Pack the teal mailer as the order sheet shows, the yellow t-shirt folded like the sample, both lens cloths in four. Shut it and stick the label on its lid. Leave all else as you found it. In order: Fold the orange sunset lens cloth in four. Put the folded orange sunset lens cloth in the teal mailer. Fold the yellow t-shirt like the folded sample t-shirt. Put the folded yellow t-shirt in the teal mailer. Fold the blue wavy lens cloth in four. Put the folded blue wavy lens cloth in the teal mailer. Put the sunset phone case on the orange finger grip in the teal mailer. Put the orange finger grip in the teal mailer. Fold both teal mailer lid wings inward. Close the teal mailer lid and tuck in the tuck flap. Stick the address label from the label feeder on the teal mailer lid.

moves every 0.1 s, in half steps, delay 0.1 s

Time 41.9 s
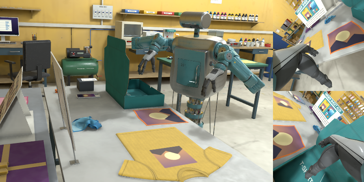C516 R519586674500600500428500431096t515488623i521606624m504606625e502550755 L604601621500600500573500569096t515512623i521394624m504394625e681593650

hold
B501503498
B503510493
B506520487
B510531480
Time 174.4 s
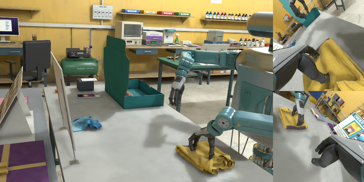C516 R553607584500600500443500418026t515527624i521567626m504568626e582557676 L572637510500600500557500418080t515501624i521406626m505407626e644581451

L487504506500476500500i500499499
L485504507500476497500m499499500
L485504507500474497500
L482504507500472500500m500498500
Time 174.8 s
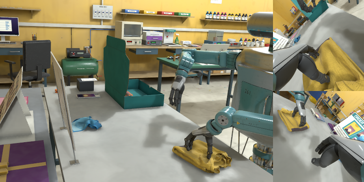C516 R553607584500600500443500418026t515527624i521567626m504568626e582558676 L569637511500600501570500429080t515501624i521406625m504406625e643582452

L482504507500470500500
L481504508499470498500i500500501
L482504510499468498500
L482504510500466500500
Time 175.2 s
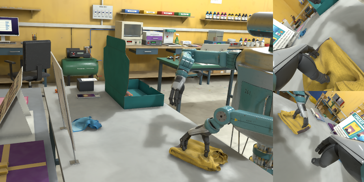C516 R553607584500600500443500418026t515527624i521567626m504568626e582558676 L565637513500600500583500445081t515501624i521405625m504405625e641583454

L479504510500464500500i500501500
L479502510500464500500
L479504510502464499500m499499501
L479504510500464497500t500499501
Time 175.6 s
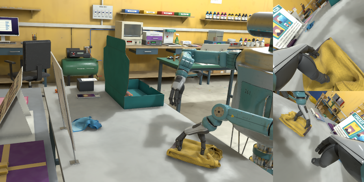C516 R553607584500600500443500418026t515527624i521567626m504568626e582557676 L562637515499600500593501464080t515501624i521406625m504405625e639587457

L479504510499464498500e475510526
L481504511500464500500
L481504508500464500500t501501500m500499500
L481504508499464498500t501497500i500503500m500501499
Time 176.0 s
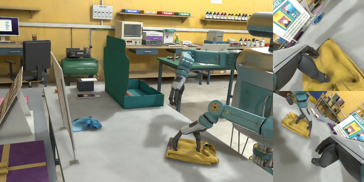C516 R553607584500600500443500418026t515527624i521567626m504568626e582557676 L557637517499600501600501492080t514501625i521406625m504406626e634589462

L481504508499466498500t501492501i500506501m500503500
L482504510502468499500t501487501i500509501m500504500
L484504509502470499500t501492500i500505500
L485504507500472500500t501498500i500502500
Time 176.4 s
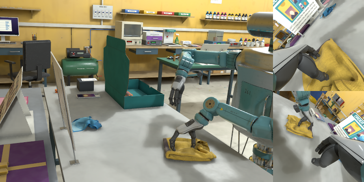C516 R553607584500600500443500418026t515527624i521567626m504568626e582557676 L553637519500600501599500515067t515493626i521413626m504410625e630592469

L487504506500474500500t501501499
L487504506500476500500m500501500
L488504505499478498500t501501499
L490504506499480498500
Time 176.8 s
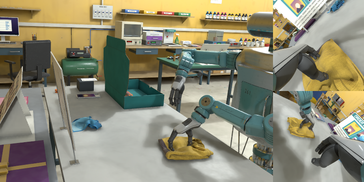C516 R553607584500600500443500418026t515527624i521567626m504568626e582557676 L551637521499600500595500532066t515494625i521413626m504412625e626593475

L491504505500484500500i500501499
L494504502502488499500
L496504501m500501500
Lt501498500i500501500
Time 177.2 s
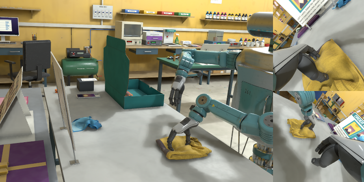C516 R553607584500600500443500418026t515527624i521567626m504568626e582557676 L549637521500600500591500542066t515495624i521414625m504413625e624594480

hold
Lm500501501
hold
hold
Lt500498500i500501500
hold
Lm500501500
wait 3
Lt500500501i500499501m500499501
L500502500t500505501i500493501m500494501
Lt500510500i500487500m500487500
Lt501511500i500486499m500486500
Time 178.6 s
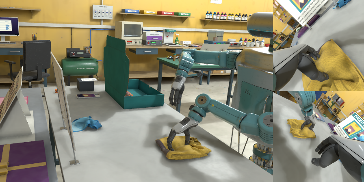C516 R553607584500600500443500418026t515527624i521567626m504568626e582557676 L549637521500600500591500542067t515495625i521414626m504414625e624594480

Lt501510499i500489499m500488500
Lt501507499i500493499m501491500
Li500498500
Li500501500
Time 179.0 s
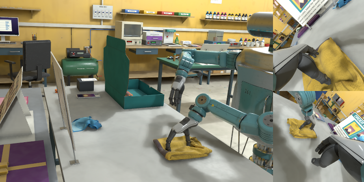C516 R553607584500600500443500418026t515527624i521567626m504568626e582557676 L549637522500600500591500542093t515507624i521398625m504400625e624594480

L499504498i500503501m500497500
Li500502500
L496502498t500499500
Li500501500m500498500e496494498
L496502498
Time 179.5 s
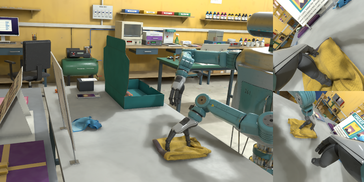C516 R553607584500600500443500418026t515527624i521567626m504568626e582557676 L548637521500600500591500542095t515508624i521400625m505398625e624594480

Lt500499500m499499500
Lm499500500
Lt499499501
hold
hold
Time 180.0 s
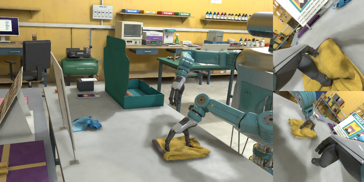C516 R553607584500600500443500418026t515527624i521567626m504568626e582558676 L548637521500600500591500542093t515507624i521400625m504398625e623593480

Lt500499500m500501500
Lt500499500i500501500
Lt500495501i500504501m500502500
L500500500t500491502i500506501m500504501
R502502496 L502492499t500493502i500505501
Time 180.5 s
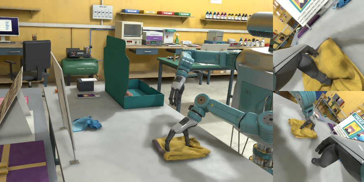C516 R553607584500600500443500418026t515527624i521567626m504568626e582558676 L548637521500600500591500542089t515505625i521402626m504399625e623593480

R502502493500502500500 L502482499t500498500i500502500m500502500
R502502490 L502474499t500502500i500499500
R502502490500502500500 L502468499500502500500t500503499m500499500
R504504489500502500500 L500466497t500505498i500495499m500498500
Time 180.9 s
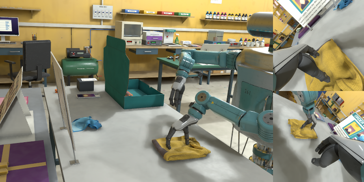C516 R553607583500600500442500419026t515527624i521567626m504568626e581558675 L548633521500600500591500542084t515502626i521404626m504402625e623592479

R504504486500504500500 L500466497500504500500t500504499
R504504486 L503472497
R504504483500504500500 L504478499500504500500
R506506479500504500500 L507484499500506500500
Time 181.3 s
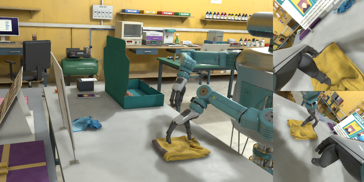C516 R554608580500600500440500420026t515527624i521567626m504568626e579559673 L549626521500600500592500540091t515506625i521400625m504400625e622589478

R508508472500504500500 L512488495500506500500
R510512465500506500500e477504467 L521490490500508500500
R510514460500508500500 L528492489500512500500e518494469
R514516454498510501500 L532492488500514500500
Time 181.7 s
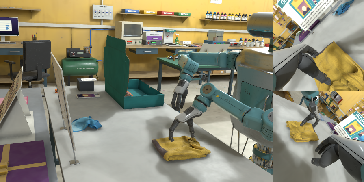C516 R556610574500600500437500422026t515527624i521567626m504568626e575560667 L552624519500600500594500534091t515506625i521400625m504400625e623589475

R515518450500510500500 L536492487500516500500
R516520447500510500500 L542494488500516500500
R516520445500510500500 L544494487500516500500
R516520445500510500500 L544494484502516499500
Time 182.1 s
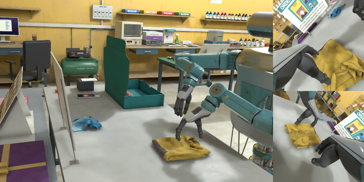C516 R558613564500600500432500427026t515527624i521567626m504568626e569563656 L559622517499600500597500525091t515506625i521400625m504400625e629588467

R514518446500510500500 L545496485502516499500
R514518449500510500500 L542496485500516500500
R515518453498508501500e490512442 L539496488499516498500
R512516458498506501500 L535496489499514498500
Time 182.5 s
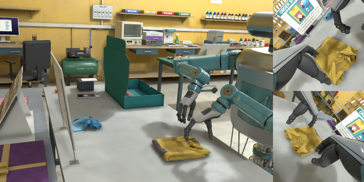C516 R562618552500600500426500432026t515527624i521567626m504568626e565568642 L569621513499600500599501512091t515506625i521400625m504400625e637588459

R510514465500506500500 L529498491500510500500
R508510472500506500500 L523498493502508499500
R506508482 L515498496502506499500
R504504492 L506498498
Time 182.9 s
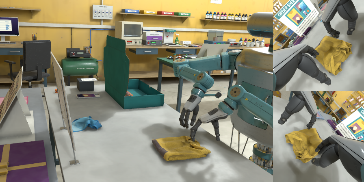C516 R563620545500600500424500436026t515527624i521567626m504568626e564570633 L575621511500600500600500504091t515506625i521400625m504400625e642587455

R500500497 L503500500
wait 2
R500500500
hold
R496500498t500496500i500504500m500504500 L495500497t500498500i500504500m500504500
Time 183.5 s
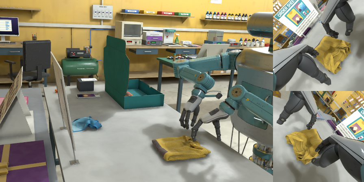C516 R564620544500600500424500436026t515527624i521567626m504568626e564570632 L575620511500600501600500504091t515506625i521400625m504400625e643586454

R484502493502500499500t500490500i500510500m500509500 L481502493t500492500i500510500m500510500
R467504486t500487500i500512500m500512500 L464504489499502498500t500490500i500512500m500512500
R455504481502502499500i500509500 L449506483499502496500t500490499i500512500m500512500
R444506477503502497500t500495500 L439506481t500491499i500510500m500511500
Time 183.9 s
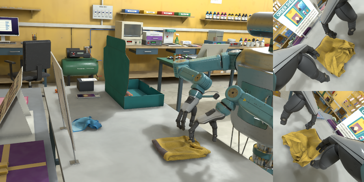C516 R559621542500600501423501436046t515516624i521577626m504578626e564570631 L570621509501600500600499503072t515498625i521411625m504411625e642586455

R435506473502502496500 L431506477500502497500t500491500i500505500m500505500e466486516
R431506472502500496500 L425506477502502496500t500496500i500504500m500504500e462482520
R430508470503500497500 L422508477500502494500t500496500i500502500
R433508470503502497500 L425508477499502496500i500503500
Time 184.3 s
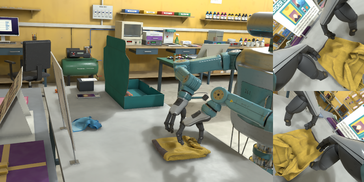C516 R545622537503600503423504436052t515513624i521580626m504580626e564569626 L555623505505600501600495502055t515489624i521419625m504419625e635584458

R437510472503502497500e500494460 L431508477500502497500t500501500i500501500
R442510475e502494462 L438510479500502497500t500499500i500499500
R453510479502500499500 L450512485i500499500
R466510484500500497500 L463512490499500498500
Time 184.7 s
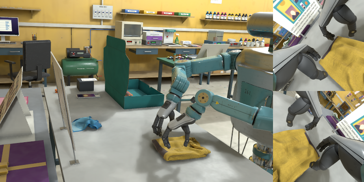C516 R532624532505600505422507437052t515513624i521580626m504580626e564568617 L541625501508600500600492500053t515488624i521420625m504420625e626581465

R477514488502500499500 L474514494
R484518490502500499500 L480516496
R488520492 L485520497502500499500
R491520492 L487522498500500497500
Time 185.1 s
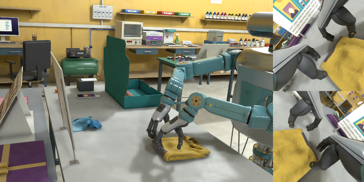C516 R528628529507600506423510437052t515513624i521580626m504580626e565569612 L536628500509600500600491500052t515487624i521420625m504420625e622581470

R492520494500500500500 L492520499
R495520494 L494520500
R497520497 L497520500
R500520500 L500520500
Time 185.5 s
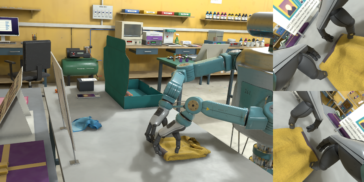C516 R526632528508600506423510437052t515513624i521580626m504580626e566571609 L534632500511599500599489500052t515487624i521420625m504420625e621582472

R498518501 L500518500
R500518500 L500518500
R500518500 L500516500
R502516499 L500516500
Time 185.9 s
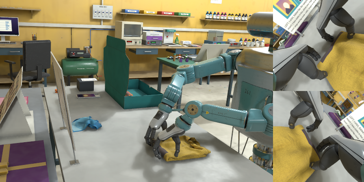C516 R526636528507600506423510437052t515513624i521580626m504580626e566573608 L534636500511599500599489500052t515487624i521420625m504420625e621583473

R500512500 L500512500
R500508500 L500508500
L499504498
hold
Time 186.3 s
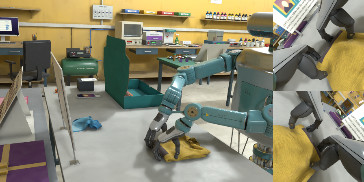C516 R526638528508600506423510437052t515513624i521580626m504580626e567575608 L534638500511599500599489500052t515487624i521420625m504420625e621584474

hold
R501502502503500497500t500502501i500499500m500498500 L503502500500500497500t500499500i500501500m500501500
R503502503505500496500t500506500i500495500m500494500 Lt500495500i500505500m500505500
R504502502t500506500 L504502502500500494500
R504502502502500496500t500505500i500495500m500494500 L504502502t500495500i500505500m500505500
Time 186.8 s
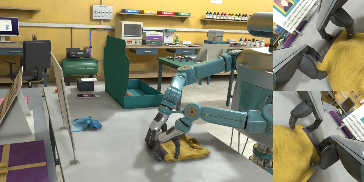C516 R527638528509599508423512437048t515515625i521579626m504578626e567574607 L535638499512599500599488500050t515486624i521421625m504421625e621584474

R503502503502500496500t500504500i500494500m500494500 L504502502500500494500t500496500i500505500m500505500
R503502503505500496500t500504500i500494500m500494500 L506502500t500496500i500505500m500505500
Rt500505500i500494500m500494500 L503502500499500496500t500496500i500505500m500505500
R504502502503500497500t500505500i500494500m500494500 L503502500499500496500t500496500i500505500m500505500
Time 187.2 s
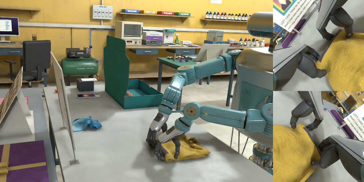C516 R527638529511599509423515438036t515520625i521572626m504570626e567574607 L536638500515599501599485500039t515481624i521427625m504428625e621584475

R504502502502500496500t500505500i500494500m500494500 Lt500496500i500505500m500505500
R503502500502500496500t500506500i500494500m500494500 L503502500502500496500t500495500i500505500m500505500
R503502500503500497500t500506500i500493500m500494500 L503502500500500494500t500495500i500505500m500505500
R503502500503500497500t500507500i500493500m500494500 L503502500t500495500i500506500m500505500
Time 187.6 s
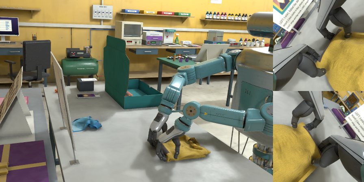C516 R528638529514598511424518438025t515524625i521566626m504563626e567574606 L536638500518598500598482500029t515478625i521433626m504434625e620583475

R501502502503500497500t500507499i500493499m500494499 L503502500500500497500t500495500i500506500m500505500
R501502502t500508499i500492499m500494499 L503502500500500497500t500494500i500506500m500506500
Rt500508499i500493499m500494499 Lt500494500i500506500m500506500
Ri500494500m500495500 L500502500t500494500i500507500m500506500
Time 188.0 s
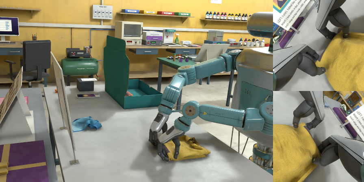C516 R529638529515598513424520438013t515529625i521558626m504557625e567574605 L537638500520598501598480500019t515473625i521439626m504440626e620583476

Rt500502500i500494500m500495500 Lt500493499i500507499m500506499
Ri500493499m500494499 Lt500492499i500508499m500506499
Rt500502499i500491498m500493499 Lt500496499i500508499m500506499
Rt500510498i499494498m501497499 Li500508499m500506500
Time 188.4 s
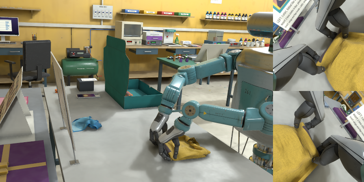C516 R529638529515598513424520438009t515529626i522554627m504552626e567574605 L537638500520598500598480500011t515471625i521444626m504446626e620583476

Rt501517496i499491497m501496498 Li500503499m500506500
Rt501523493i498489495m501495496 Lt501491498i499506498m500502499
Rt502524493i499489495m500494496 Lt501484496i499509496m500503497
Lt502479494i499514495m501504496
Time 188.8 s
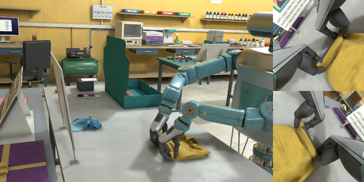C516 R529638529515598513424520438006t515530625i521550626m504551626e567574605 L537638500520598501598480500009t515472625i521447626m504450627e619583476

Lt502478494m501505497
Ri497488495 Li498513495
Lm500506497
Lt502478494i497513495
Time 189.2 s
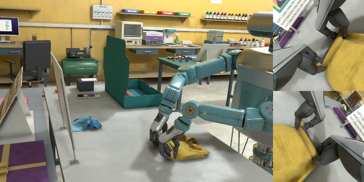C516 R529638529515598513424520438005t516531625i523551626m503552626e567574605 L537638500521598501598479500006t515470625i522450626m505449625e619583476

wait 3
Li500513495m500506497
hold
hold
R500498503 L502498499
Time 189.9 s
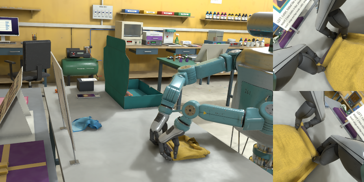C516 R529637529515598513424520438005t515531625i520551626m503552626e567574605 L537638500521598501598479500005t514470626i521450625m503450625e619583476

R500492503 L503490497
R500484503497502503500 L503484497500500503500
R503478503m501493497 L504478499500500506500t502478493
R504474505497500505500e490482516 L506474500500500506500
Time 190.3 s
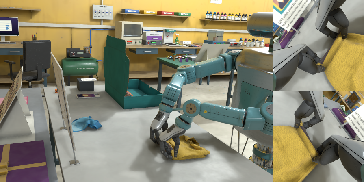C516 R529636529515598512424519438005t515532625i520551626m503552626e567573606 L538636500520598500598480500005t514470626i521450625m503450625e620582475

R503472503497500505500 L507472502500500506500
R504472502495500504500 L507470502500500506500
R505472503495500504500 L507470502501500507500e509488479
R510468505497500505500 L510468502501500507500
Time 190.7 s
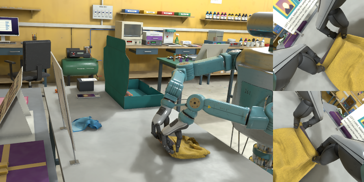C516 R530629530511599509423514438005t515532625i520551626m504552626e565570610 L539629501515599500599485500004t514470626i521450625m503450625e622582471

R514464507495500507500 L515466505499500508500
R518462509494500508500 L521462506501500510500
R522462510494500508500 L522460507499500511500
R525462511494500508500 L525462508499500511500
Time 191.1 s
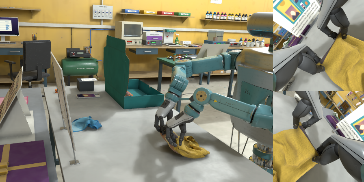C516 R533622531506600505422508438005t515532625i521551626m504552626e564567615 L542622502508600500600492500004t514470626i521450625m503450625e625580466

R523464509494500508500 L524466506501500510500
R519472507492498506500 L519472507501502507500
R514480507495498504500 L512480505500502506500
R507490505498500501500 L507490502500500503500
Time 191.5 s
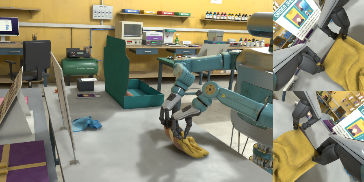C516 R537615532500600501422501437005t515532625i521552626m504552626e563565621 L546616503502600500600498500004t514470625i521450625m503450625e629579462

hold
hold
R500500500 L500500500
hold
hold
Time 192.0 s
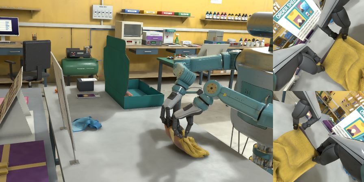C516 R538614533500600500422500437005t515532625i521552626m504552626e563565622 L547614503500600500600500500004t514469625i521450625m503450625e629579461

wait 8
R508490504498500501500 L508490504500500503500
R516480507497500503500 L518478506501500504500
R525468511498500504500e496480517 L526468509501500504500
R530462514498500504500 L532464510501500504500
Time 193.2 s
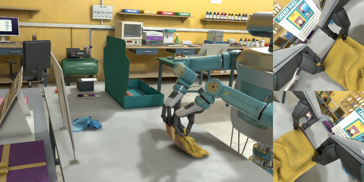C516 R540612533499600499422499437005t515532625i521552626m504552626e563565623 L548612504499600500600501500004t514469625i521450625m503450625e630579460

R536456514497500505500 L536458511500500506500
R537454516495500504500 L537452513500500506500
R537450516495500504500 L536450514500500506500
R533450514495500504500 L534450513500500506500e507478486
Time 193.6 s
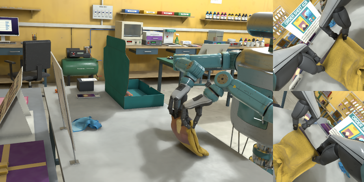C516 R546605536496600497422495437005t515532625i521552626m504552626e562560627 L554605506495600500600505500004t514469625i521450625m503450625e633577457

R528450511497500505500 L529450509501500507500e505476488
R523450509497500505500 L525450508500500506500
R519450507 L519450507500500506500
R514448507497500503500 L515448505500500506500
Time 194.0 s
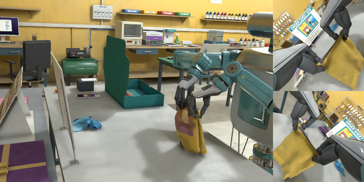C516 R553593538491599493423489438005t515532625i521552626m504552626e562556629 L562593509490599500599510500004t514469625i521450625m503450625e634573454

R512444505495500504500e501466504 L511444504501500504500
R512442505497500505500 L511442504501500504500
R510440505497500505500 L510438502500500506500
R508440504495500504500 L510438502500500506500
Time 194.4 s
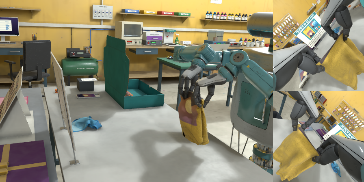C516 R556581539488599491423485438005t515532625i521552626m504552626e562549630 L564581510486599500599514500004t514469625i521450625m503450625e632568454

R508440504495500504500 L508440504500500506500
R508444504 L508444504500500506500
R508450504498500504500 L507450502
R505456503 L506456500501500504500
